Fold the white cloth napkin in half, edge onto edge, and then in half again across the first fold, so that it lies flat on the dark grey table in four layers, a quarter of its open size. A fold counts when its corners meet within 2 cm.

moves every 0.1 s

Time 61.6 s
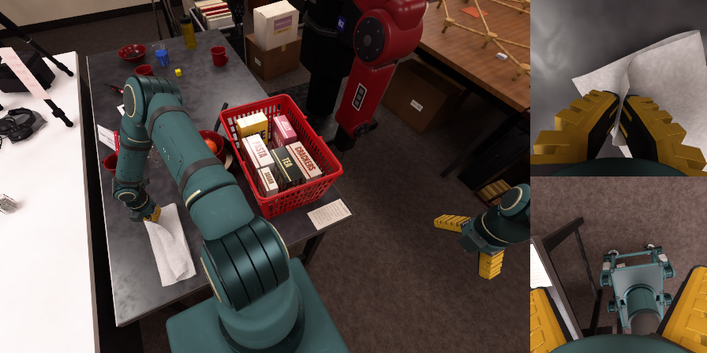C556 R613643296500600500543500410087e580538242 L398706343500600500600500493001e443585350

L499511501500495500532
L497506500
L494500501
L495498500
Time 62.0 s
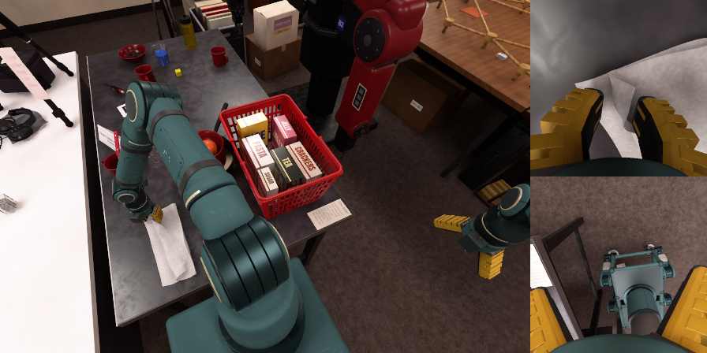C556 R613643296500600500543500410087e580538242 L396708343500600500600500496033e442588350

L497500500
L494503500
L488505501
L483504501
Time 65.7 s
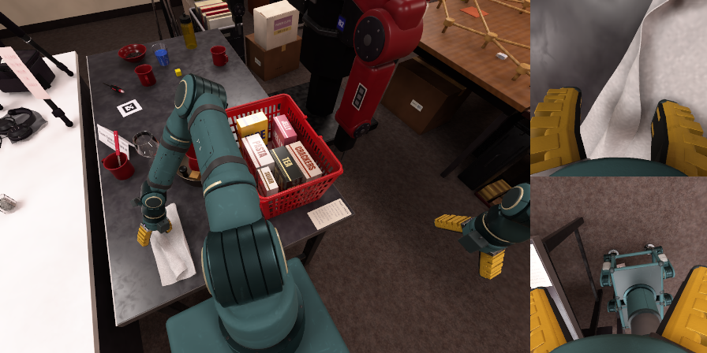C556 R613642296500600500543500410087e580538242 L405706325476593471559537572057e464593361

L491500489500500500496e486500495
L491500488
L490500488
L488500487502500499500
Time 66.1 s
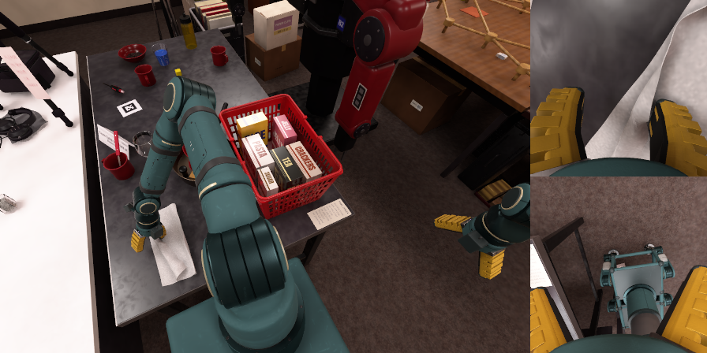C556 R613643296500600500543500410087e580538242 L401706320477593471559537572056e458593359

L486500486503500497500
L484500485504500497500
L486500485503500497500
L492500491502500498500
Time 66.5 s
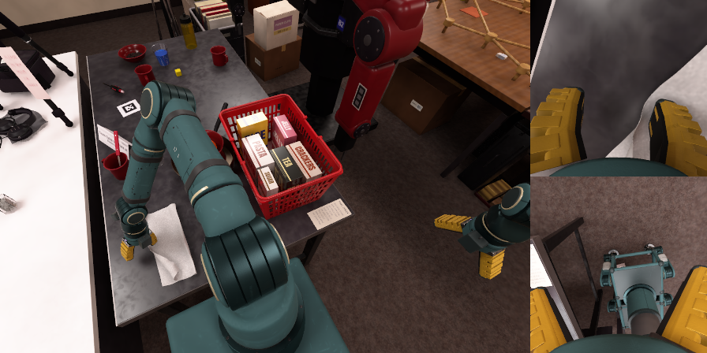C556 R613643296500600500543500410087e580538242 L396706314481595475560531574056e447592353

hold
hold
hold
hold
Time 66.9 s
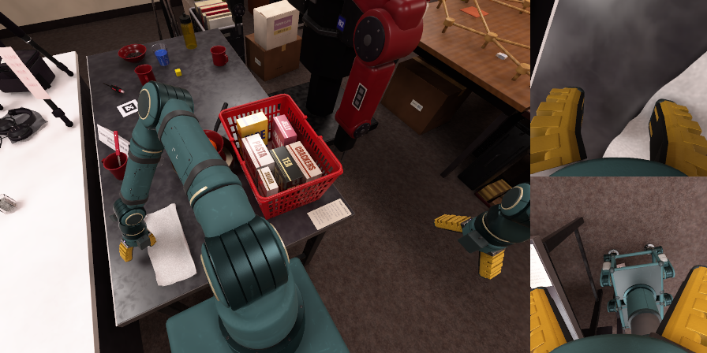C556 R613643296500600500543500410087e580538242 L395706313481595476560531574056e446592353

hold
hold
hold
L500488500500506500494
L500476501500514500489
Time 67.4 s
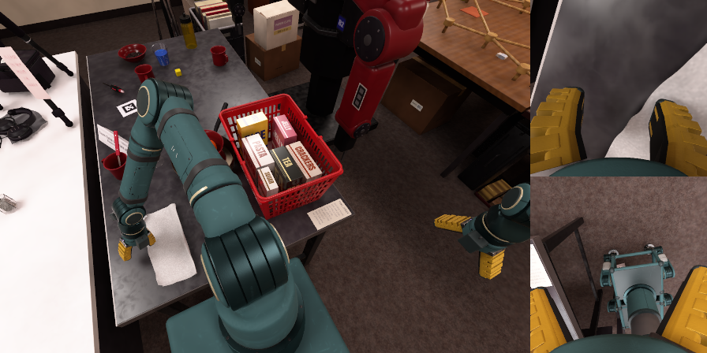C556 R613643296500600500543500410087e580538242 L395703313479595477565531570056e447590353

L500470510500524500500e515477505
L501474521500531500485e524484510
L501487533500535500500e528497513
L501499540500536500500e528509514
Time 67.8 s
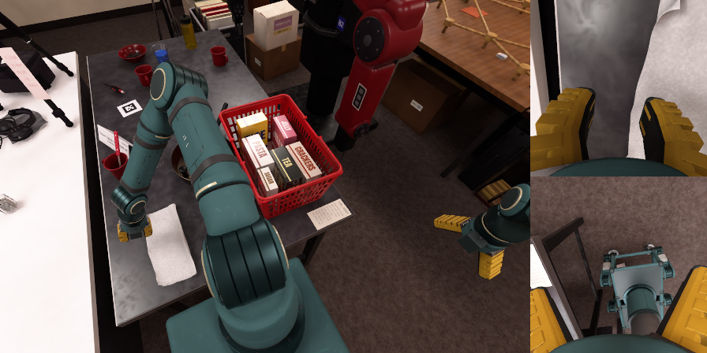C556 R613643296500600500543500410087e580538242 L395695324471595489589531534042e455583356

L501505542500536500500e526516513
L501506541500537500500e523518511
L501505535500537500500e520519509
L500504528500534500500
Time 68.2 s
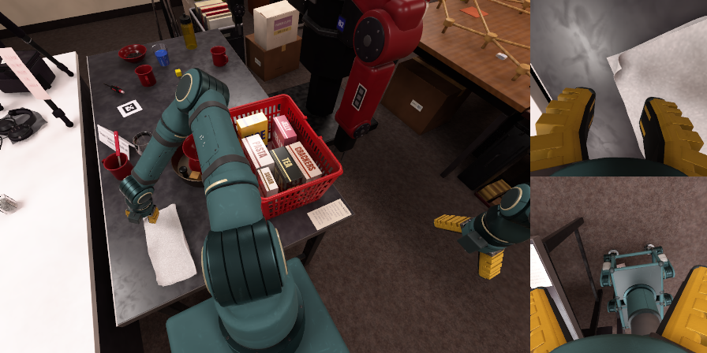C556 R613643296500600500543500410087e580538242 L396697340470595505594530483042e465590361

L500503515500521500500
L500501505501508500500
hold
hold
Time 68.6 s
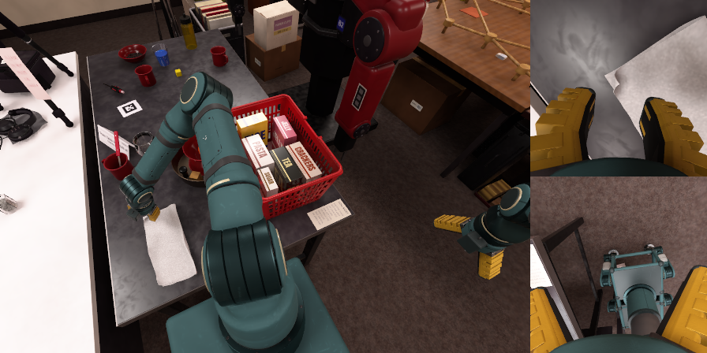C556 R613643296500600500543500410087e580538242 L395697343471595509591531472042e467593362

L500500500
hold
L497509501
L493523502
L490529502
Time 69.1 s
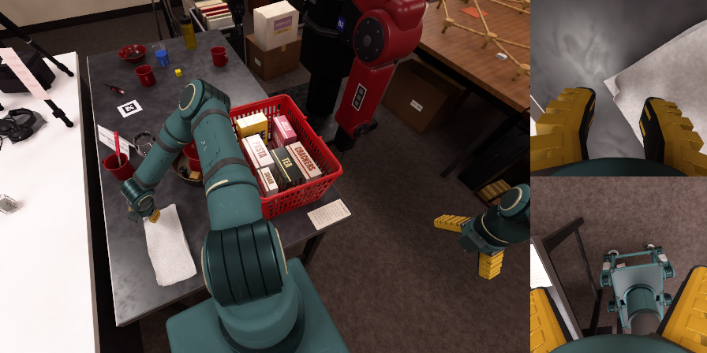C556 R613643296500600500543500410087e580538242 L394704343471595509591530472042e465597362

L491522503
L489511503
L487504504499500498500
L484501505498500496500
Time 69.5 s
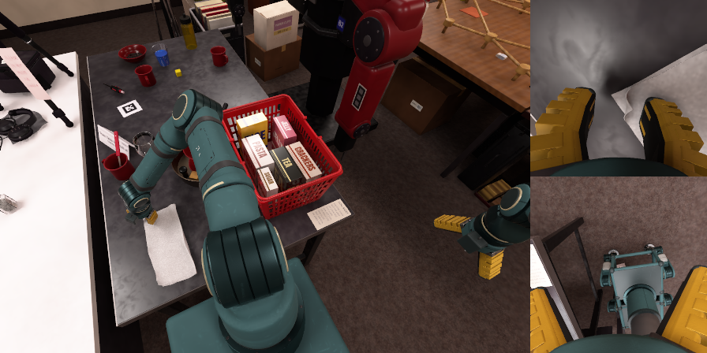C556 R613643296500600500543500410087e580538242 L388708345473596508592528472042e460603360

L483501505499500495500
L483501505499500495500
L484501505498500496500
L487501504499500497500
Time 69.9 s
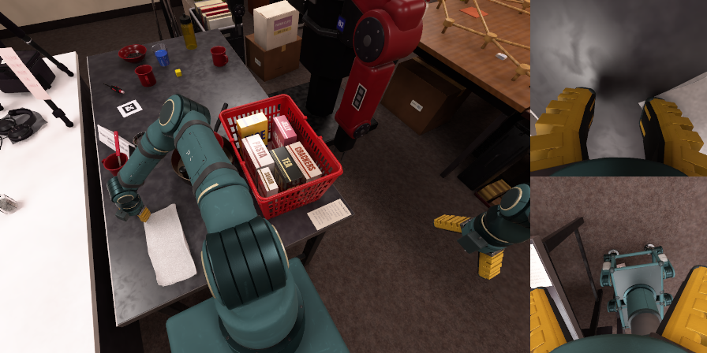C556 R613643296500600500543500410087e580538242 L381709347479598506593522471042e453603357

L493503502
L499504500
hold
hold
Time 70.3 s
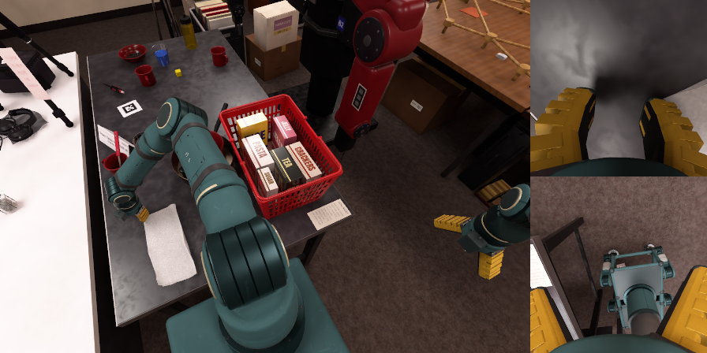C556 R613643296500600500543500410087e580538242 L380710347480598506593521471041e451605356

hold
L499486501500502500500
L500470499499504499500
L509464489498509498500e508471504
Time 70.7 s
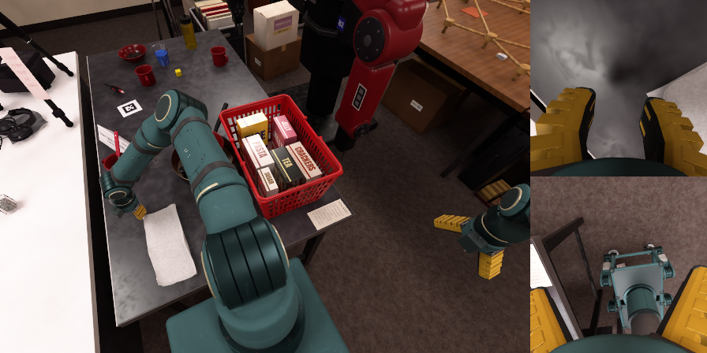C556 R613643296500600500543500410087e580538242 L381702346481598506592520467042e452600356

L521468477497514497492e511469504
L530481468497517496500e510476503
L534491463497518496485e507486502
L536497460497518496500
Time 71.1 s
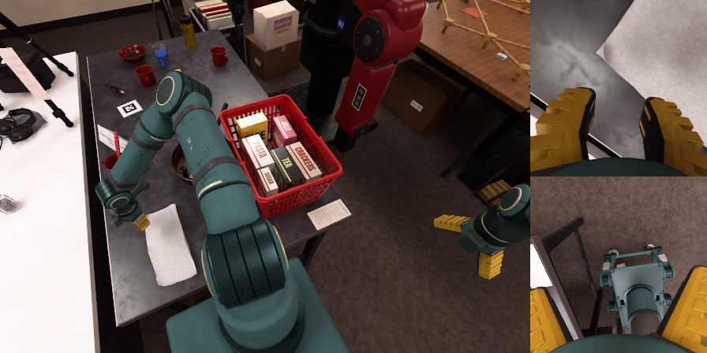C556 R613643296500600500543500410087e580538242 L394694332488599506582513444036e456590357

L537499460497518496479
L537499461497517496500
L537498461497517496492
L537498461497518496500e506509503
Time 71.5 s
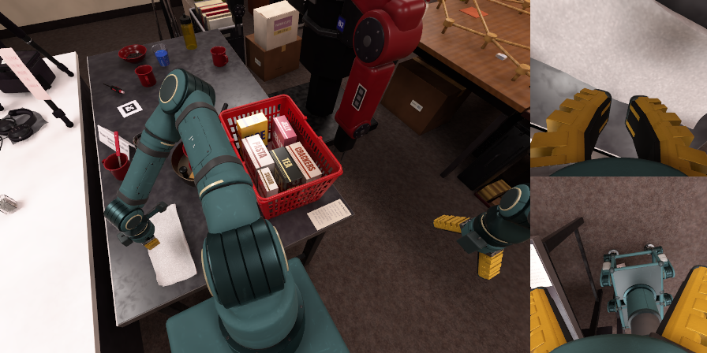C556 R613643296500600500543500410087e580538242 L410694316494600504565507424016e458589358

L537499460496518496496e507514504
L535499463496518496500e506517503
L529498469497516497500
L518499481498510498500
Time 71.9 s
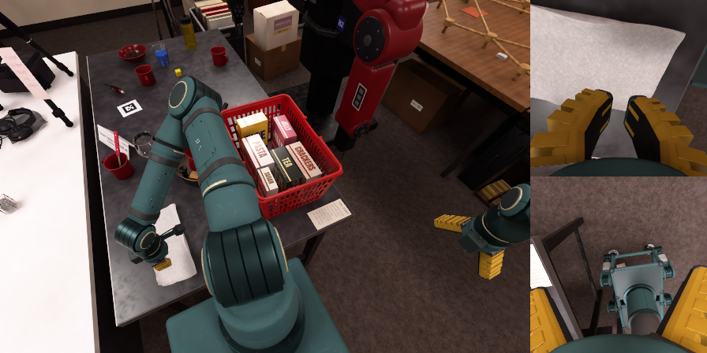C556 R613643296500600500543500410087e580538242 L424692301500600500545500411014e460595360

L506500493
hold
hold
L500513503
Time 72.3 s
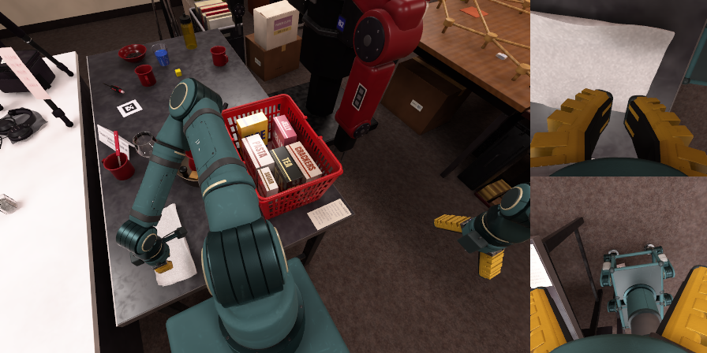C556 R613643296500600500543500410087e580538242 L424693300500600500544500410014e460596360

L501525504500499500500
L502530504
L501528503500499500500
L500524501500498500500
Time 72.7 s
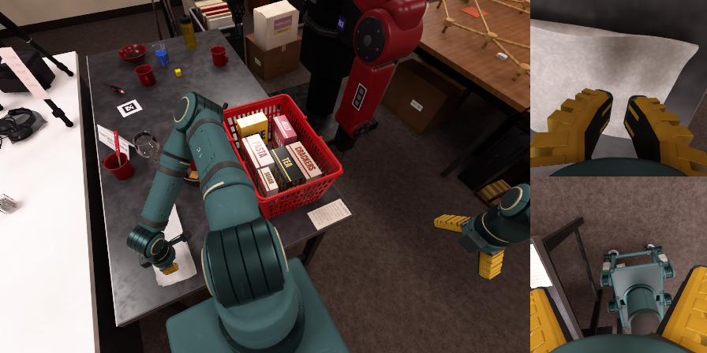C556 R613643296500600500543500410087e580538242 L425705302500600500545500411014e460605360

L500520500
L500515500
L500511499
L501506495
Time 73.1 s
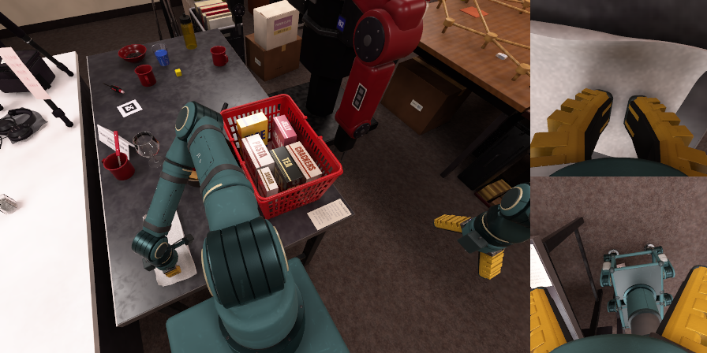C556 R613643296500600500543500410087e580538242 L425711302500600500546500411014e459610359

L501502489
L502502482500501500500
L502502478500503500497
L503502477500503500500e494518494
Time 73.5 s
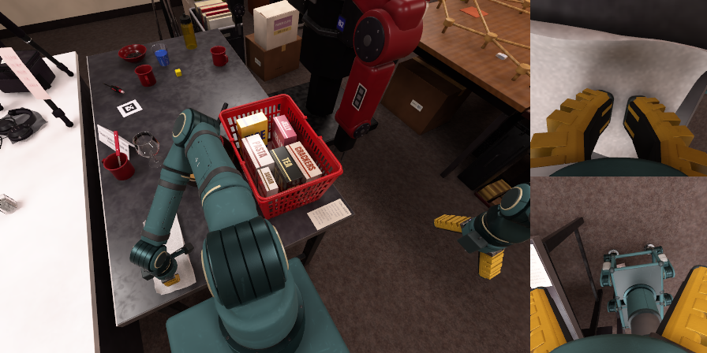C556 R613643296500600500543500410087e580538242 L426711294500600500544500410013e457614357

L503502477500503500500e494519493
L503502476500504500500
L503502476500504500500
L503501476500504500500
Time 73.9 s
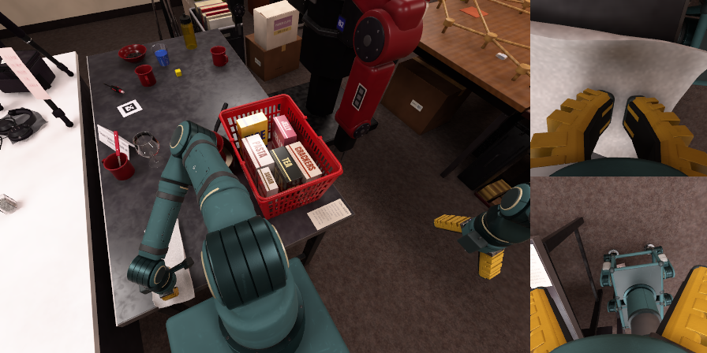C556 R613643296500600500543500410087e580538242 L427711285500600500539500408012e454621354

L502501479500503500500
L501502486
hold
L501501499
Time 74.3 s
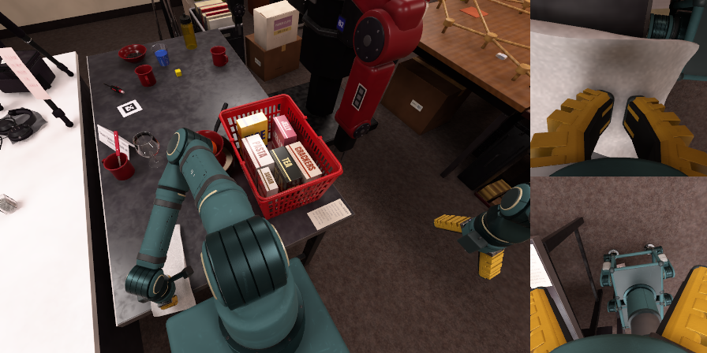C556 R613643296500600500543500410087e580538242 L427711280500600501537501407012e451625352

hold
hold
hold
hold
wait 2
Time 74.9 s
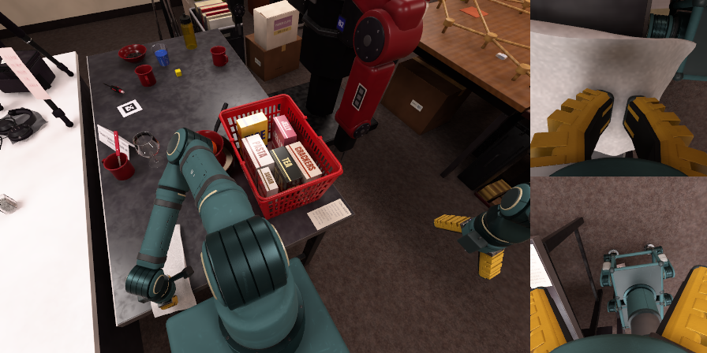C556 R613643296500600500543500410087e580538242 L427711280500600500537501407013e451625352

L501495498504501501500
L502487496508502502508
L503483493512502503500
L505482490516502505524
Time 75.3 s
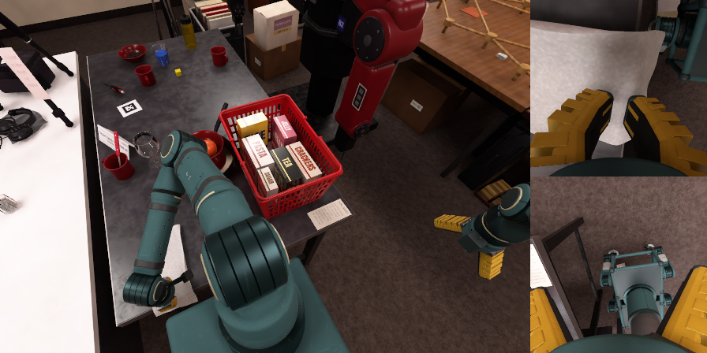C556 R613643296500600500543500410087e580538242 L428707278497599511535511407013e446625349

L508486484518502506500
L510492479518502505525
L511502478518502505500
L509511481519502506514
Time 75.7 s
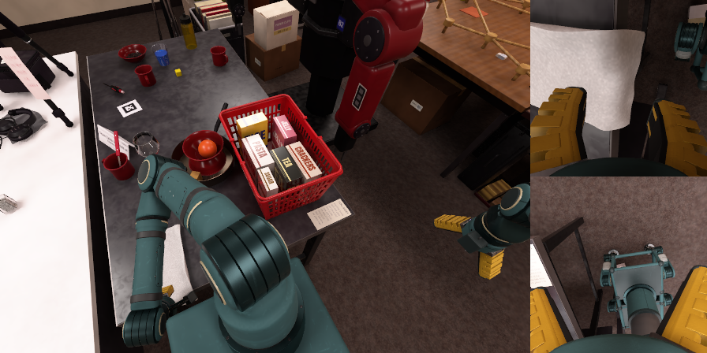C556 R613643296500600500543500410087e580538242 L432704270489593536530537412054e433634334

L506520489519502506500
L502525498518502506505e486523462
L498526506518502506500e488516467
L495521510517502505500e488509472
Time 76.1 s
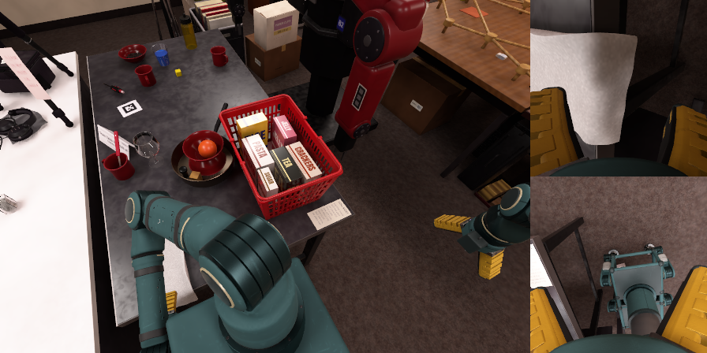C556 R613643296500600500543500410087e580538242 L433713269483578560523562425074e426645317

L494515514516502505500e489504478
L493507515513501504500e488496483
L493502515508501502500e492492494
L493500514e496491504
